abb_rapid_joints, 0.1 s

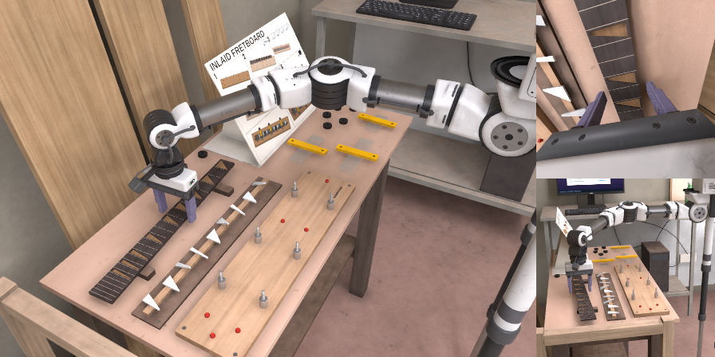R joints -7 95 -105 51 -77 82 -42, 817 358 28, 0 0 -100, 99 15 0, 70. Torso joints 617. Base. Camera 175 887 753, 46 -64 -62, -82 -57 -2
MoveAbsJ [-7.1,94.6,-104.7,51.3,-77.2,81.7,-42.0], vmax, fine, tool0;
g_MoveTo 70.0;
Set_torso [616.8];
Set_base [0.0,0.0,0.0];

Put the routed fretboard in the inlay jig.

MoveAbsJ [-7.0,94.6,-104.7,51.5,-77.3,81.7,-41.9], vmax, fine, tool0;
g_MoveTo 30.0;
